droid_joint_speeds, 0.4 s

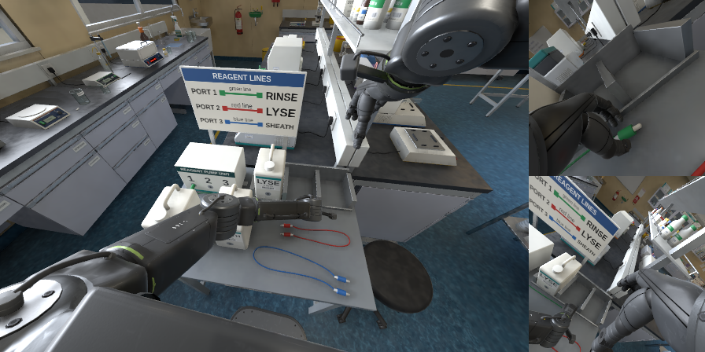R joints 146 36 -118 118 97 -69 77, 463 -100 487, 0 0 -100, 100 0 0, 81, tips 13 -10 103, 18 89 104, 3 90 105, -11 90 102, -24 88 86. L joints 54 -3 -92 58 17 -60 89, 550 -94 19, 3 -8 -100, -100 -6 -2, 28, tips 13 -19 104, 20 -60 105, 5 -60 105, -8 -34 55, -18 -33 50. Torso joints 870. Base. Camera 131 14 688, 65 13 -75, 20 -98 0

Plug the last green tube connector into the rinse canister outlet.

[0.00, 0.00, 0.00, -0.01, 0.00, 0.00, -0.01, 0.00, 0.000, 0.000, 0.000, 0.000, 0.000, 0.000, 0.000, 0.000, 0.000, 0.000, 0.000, 0.000, 0.000, 0.000, 0.000, -0.06, 0.08, 0.04, 0.08, -0.06, 0.11, 0.08, 0.65, 0.000, 0.000, 0.000, 0.000, 0.000, 0.000, 0.000, 0.000, 0.000, 0.000, 0.000, 0.000, 0.000, 0.000, 0.000, 0.000, 0.000, 0.000, 0.000]
